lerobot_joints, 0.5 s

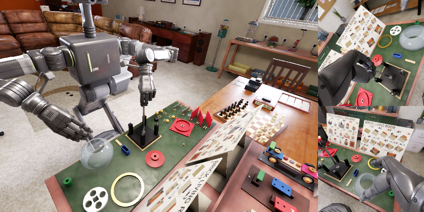R joints 83 89 -77 119 -78 46 -148, 413 -291 244, -5 54 -84, 100 8 0, 96, tips 15 -12 123, 21 106 124, 4 106 125, -13 107 122, -28 104 102. L joints 91 27 -78 106 67 -75 45, 470 -7 248, -1 1 -100, -82 58 1, 0, tips 16 -40 124, 24 -54 125, 6 -49 124, -10 -43 56, -22 -42 51. Torso joints 305. Base. Camera 918 -410 680, -53 61 -59, 72 69 7
{"right_j1.pos": 82.6, "right_j2.pos": 88.8, "right_j3.pos": -77.5, "right_j4.pos": 118.7, "right_j5.pos": -77.8, "right_j6.pos": 46.3, "right_j7.pos": -147.8, "right_grip.pos": 100, "right_thumb_x.pos": 15.0, "right_thumb_y.pos": -12.1, "right_thumb_z.pos": 123.1, "right_index_x.pos": 21.1, "right_index_y.pos": 105.7, "right_index_z.pos": 124.2, "right_middle_x.pos": 4.0, "right_middle_y.pos": 106.4, "right_middle_z.pos": 125.3, "right_ring_x.pos": -12.5, "right_ring_y.pos": 106.7, "right_ring_z.pos": 121.6, "right_little_x.pos": -28.2, "right_little_y.pos": 104.4, "right_little_z.pos": 102.2, "left_j1.pos": 90.9, "left_j2.pos": 26.7, "left_j3.pos": -78.0, "left_j4.pos": 106.2, "left_j5.pos": 66.9, "left_j6.pos": -75.1, "left_j7.pos": 45.1, "left_grip.pos": 0, "left_thumb_x.pos": 16.2, "left_thumb_y.pos": -39.9, "left_thumb_z.pos": 123.6, "left_index_x.pos": 23.9, "left_index_y.pos": -54.0, "left_index_z.pos": 125.2, "left_middle_x.pos": 5.6, "left_middle_y.pos": -49.2, "left_middle_z.pos": 123.7, "left_ring_x.pos": -10.5, "left_ring_y.pos": -43.1, "left_ring_z.pos": 56.0, "left_little_x.pos": -22.1, "left_little_y.pos": -41.7, "left_little_z.pos": 51.1, "t1.pos": 304.8, "forward.pos": 0.0, "left.pos": 0.0, "turn_left.pos": 0.0}

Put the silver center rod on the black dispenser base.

{"right_j1.pos": 82.3, "right_j2.pos": 88.8, "right_j3.pos": -77.7, "right_j4.pos": 118.6, "right_j5.pos": -77.7, "right_j6.pos": 45.9, "right_j7.pos": -148.1, "right_grip.pos": 100, "right_thumb_x.pos": 14.9, "right_thumb_y.pos": -12.0, "right_thumb_z.pos": 123.1, "right_index_x.pos": 21.1, "right_index_y.pos": 105.6, "right_index_z.pos": 124.3, "right_middle_x.pos": 3.9, "right_middle_y.pos": 106.3, "right_middle_z.pos": 125.3, "right_ring_x.pos": -12.6, "right_ring_y.pos": 106.7, "right_ring_z.pos": 121.6, "right_little_x.pos": -28.2, "right_little_y.pos": 104.3, "right_little_z.pos": 102.2, "left_j1.pos": 85.6, "left_j2.pos": 23.4, "left_j3.pos": -70.4, "left_j4.pos": 84.8, "left_j5.pos": 102.8, "left_j6.pos": -75.5, "left_j7.pos": -33.1, "left_grip.pos": 1, "left_thumb_x.pos": 16.7, "left_thumb_y.pos": -53.8, "left_thumb_z.pos": 117.9, "left_index_x.pos": 21.9, "left_index_y.pos": -46.1, "left_index_z.pos": 122.3, "left_middle_x.pos": 5.5, "left_middle_y.pos": -44.7, "left_middle_z.pos": 121.2, "left_ring_x.pos": -10.3, "left_ring_y.pos": -42.9, "left_ring_z.pos": 55.9, "left_little_x.pos": -21.5, "left_little_y.pos": -41.2, "left_little_z.pos": 51.6, "t1.pos": 306.9, "forward.pos": 0.1, "left.pos": -0.1, "turn_left.pos": 0.0}
